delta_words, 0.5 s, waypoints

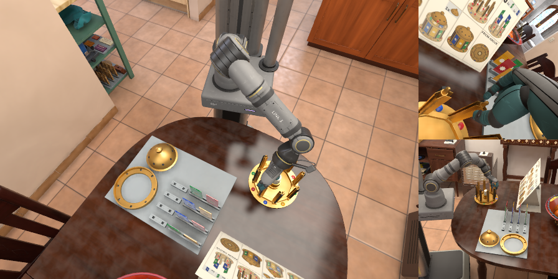R 178 775 253, -1 100 0, -79 -1 -61, 14, tips 13 21 105, 13 58 105, 5 36 61. Base. Camera 918, -2 87 49, 100 2 0

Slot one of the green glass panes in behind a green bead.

R right 1 up 29 tipaway 0 open 1t500499500i499499500m500500500 B501500500
